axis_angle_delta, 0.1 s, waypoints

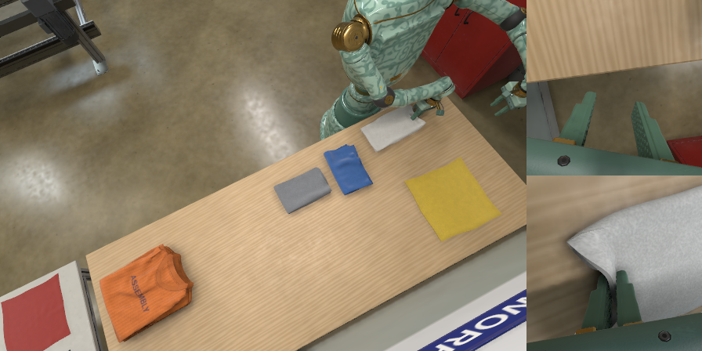R 297 81 817, 0 -29 -96, -1 -96 29, 7. L 477 328 942, -6 -16 -99, -94 35 0, 41. Base. Camera 741 -858 2189, -36 8 -93, 44 89 -9

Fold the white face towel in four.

right position: 0.0 0.0 0.0; rotation: 0.95 -0.32 -0.03 0.9; gripper: 0.5
left position: 0.1 -0.1 0.0
base: 0.0 0.0 0.0
